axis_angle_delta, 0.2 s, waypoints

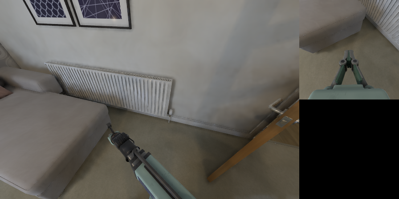R 357 583 678, 36 68 -64, 89 -46 0, 0. Base. Head 17 40. Camera 36 195 1371, 73 23 -65, 29 -96 0

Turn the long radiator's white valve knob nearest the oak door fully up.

position: 0.0 0.0 -4.5; gripper: 0.0
base: 0.0 0.0 0.0
